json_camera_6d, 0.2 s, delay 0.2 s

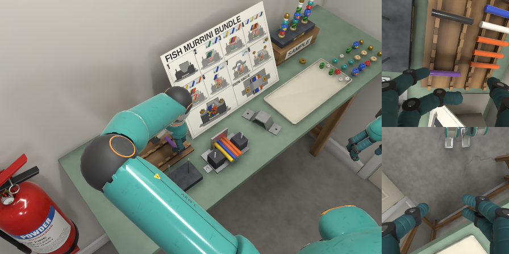R 472 67 887, 0 57 82, -99 9 -6, 50, tips 0 -34 146, 12 33 147, -12 33 147. L -62 37 1000, -13 42 90, -70 -67 22, 64, tips 0 73 146, 12 -31 147, -12 15 123. Base. Camera 933, 0 -57 -82
{"right": {"position": [0.472, 0.067, 0.887], "rotation": [0.109, 0.817, -0.566, -0.994, 0.090, -0.060], "gripper": 0.050, "thumb": [0.000, -0.034, 0.146], "index": [0.012, 0.033, 0.147], "middle": [-0.012, 0.033, 0.147]}, "left": {"position": [-0.062, 0.037, 1.000], "rotation": [-0.698, 0.604, -0.384, -0.705, -0.675, 0.219], "gripper": 0.064, "thumb": [0.000, 0.073, 0.146], "index": [0.012, -0.031, 0.147], "middle": [-0.012, 0.015, 0.123]}, "base": [0.000, 0.000, 0.000]}

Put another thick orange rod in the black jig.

{"right": {"position": [0.472, 0.067, 0.886], "rotation": [0.109, 0.818, -0.565, -0.994, 0.090, -0.061], "gripper": 0.050, "thumb": [0.000, -0.034, 0.146], "index": [0.012, 0.033, 0.147], "middle": [-0.012, 0.033, 0.147]}, "left": {"position": [-0.135, 0.100, 0.976], "rotation": [-0.699, 0.593, -0.400, -0.714, -0.606, 0.349], "gripper": 0.065, "thumb": [0.000, 0.073, 0.146], "index": [0.012, -0.030, 0.147], "middle": [-0.012, 0.015, 0.123]}, "base": [0.000, 0.000, 0.000]}
